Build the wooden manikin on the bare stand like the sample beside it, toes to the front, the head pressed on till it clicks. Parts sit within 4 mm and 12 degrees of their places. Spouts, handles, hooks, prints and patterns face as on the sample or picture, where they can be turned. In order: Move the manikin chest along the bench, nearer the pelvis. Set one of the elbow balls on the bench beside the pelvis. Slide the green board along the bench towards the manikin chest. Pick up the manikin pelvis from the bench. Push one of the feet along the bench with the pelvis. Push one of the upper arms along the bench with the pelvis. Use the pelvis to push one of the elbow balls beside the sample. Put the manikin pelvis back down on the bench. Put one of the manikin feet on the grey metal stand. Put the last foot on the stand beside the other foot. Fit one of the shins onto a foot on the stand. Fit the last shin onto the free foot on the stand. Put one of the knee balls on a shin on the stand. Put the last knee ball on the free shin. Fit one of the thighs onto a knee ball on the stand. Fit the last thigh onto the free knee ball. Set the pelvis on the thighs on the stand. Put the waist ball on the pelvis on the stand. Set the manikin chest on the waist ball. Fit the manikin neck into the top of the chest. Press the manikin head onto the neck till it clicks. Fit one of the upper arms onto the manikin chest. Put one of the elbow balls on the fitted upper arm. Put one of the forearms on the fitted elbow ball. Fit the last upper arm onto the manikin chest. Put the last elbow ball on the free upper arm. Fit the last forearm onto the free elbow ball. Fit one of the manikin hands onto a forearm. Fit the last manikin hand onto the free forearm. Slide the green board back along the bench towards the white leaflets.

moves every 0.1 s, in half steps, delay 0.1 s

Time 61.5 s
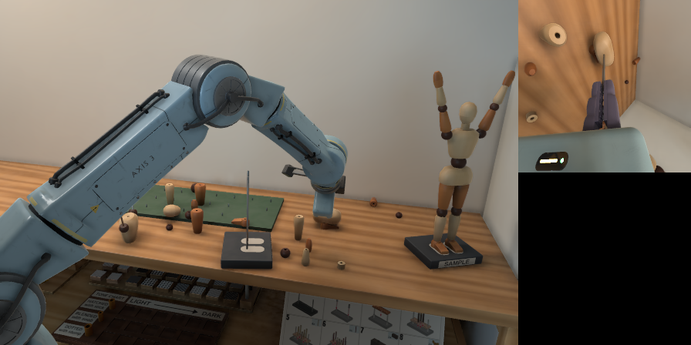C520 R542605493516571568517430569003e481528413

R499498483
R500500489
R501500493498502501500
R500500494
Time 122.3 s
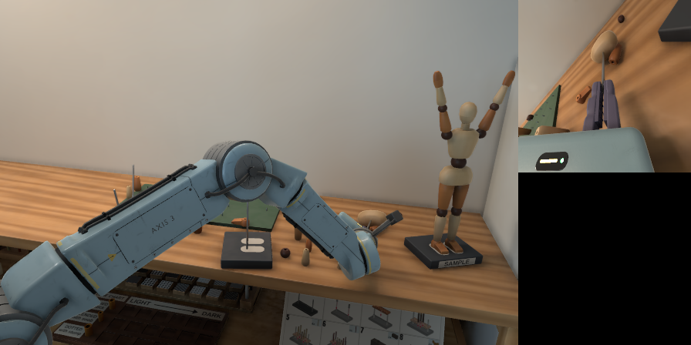C520 R567624486533520592577550461003e490563419

hold
hold
hold
hold
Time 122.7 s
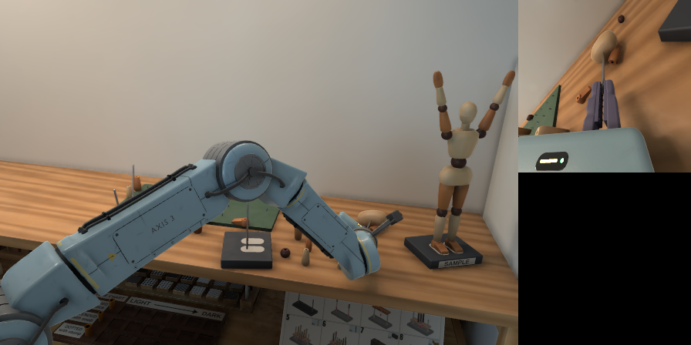C520 R567624486533520592577550461003e490563419

hold
R501500502501500502500
R503500507
R505500513502502504500
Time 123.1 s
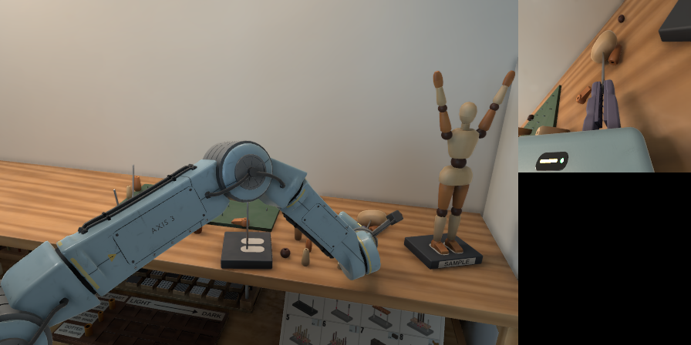C520 R567624486533520592577551461003e490563419

R505498517502502504500
R507500517502502506500
R509500518505504507500
R513500516505504507500
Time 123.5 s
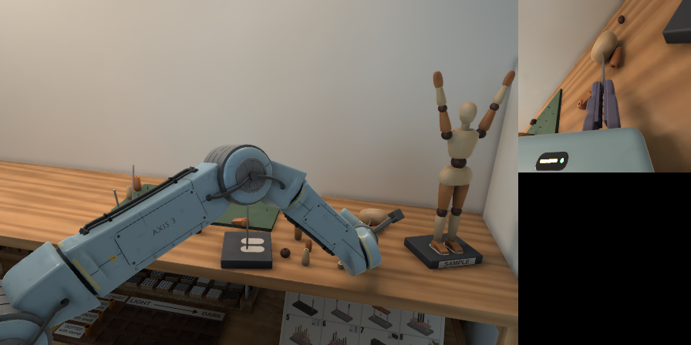C520 R569624490534521592574554460003e491565420

R515500515506504508500
R515502511504506509500
R516502508504506509500
R517500504506506510500
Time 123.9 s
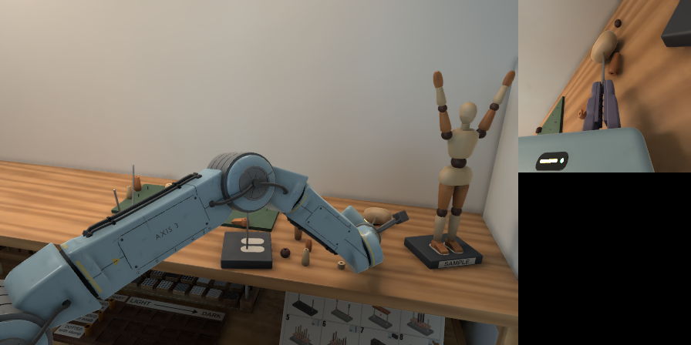C520 R572624493536521591569560459003e492568420

R516502496506506510500
R508502488503504507500
R499500481502502504500
R495500478
